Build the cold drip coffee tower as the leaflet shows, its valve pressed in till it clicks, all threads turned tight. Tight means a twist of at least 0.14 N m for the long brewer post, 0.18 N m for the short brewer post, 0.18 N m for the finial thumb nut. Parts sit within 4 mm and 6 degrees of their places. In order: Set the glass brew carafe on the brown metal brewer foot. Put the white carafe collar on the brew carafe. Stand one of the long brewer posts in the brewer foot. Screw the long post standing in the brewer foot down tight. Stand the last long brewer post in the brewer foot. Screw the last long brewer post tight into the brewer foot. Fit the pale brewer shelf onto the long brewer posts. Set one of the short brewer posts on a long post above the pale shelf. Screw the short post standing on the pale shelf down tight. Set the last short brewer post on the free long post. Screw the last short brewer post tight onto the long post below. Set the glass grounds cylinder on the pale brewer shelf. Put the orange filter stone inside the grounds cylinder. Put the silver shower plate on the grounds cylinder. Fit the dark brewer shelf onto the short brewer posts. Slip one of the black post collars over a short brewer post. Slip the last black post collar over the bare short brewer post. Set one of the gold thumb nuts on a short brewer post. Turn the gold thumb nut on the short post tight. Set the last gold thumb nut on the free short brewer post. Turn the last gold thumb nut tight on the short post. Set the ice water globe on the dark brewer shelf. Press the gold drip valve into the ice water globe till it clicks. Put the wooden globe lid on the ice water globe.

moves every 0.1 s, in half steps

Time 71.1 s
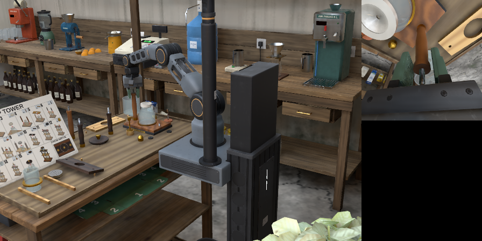C520 R433668801500600500403500477033e483599735

R499500502500502500500
R499500502500512500500
R500500500500526500500
R500500500500554500500
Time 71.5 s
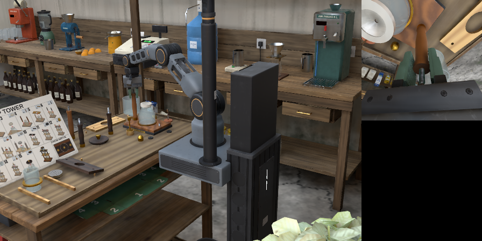C520 R432668801500600500400500491024e483599735

R500500500500582500500
R500500500498594499500
R500500500498598499500
R501500498498598499500
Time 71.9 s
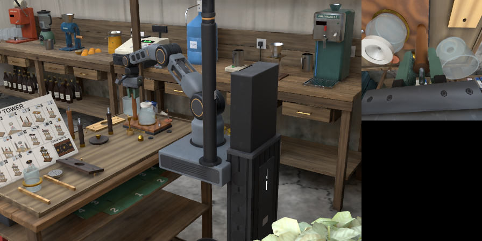C520 R432668801500600500417500556024e483600735

R501500498500598500500
R500500500498598499500
R500500500497598501500
R501500498499598502500
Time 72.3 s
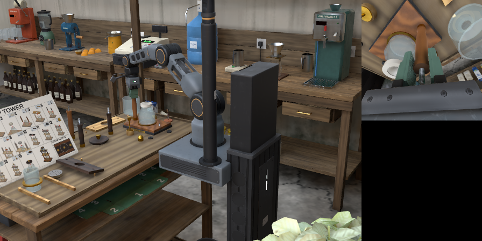C520 R432668801500600501466499594024e483600735

R500500500499598502500
R500500500497598501500
R500500500497592501500
R501500498499560502500
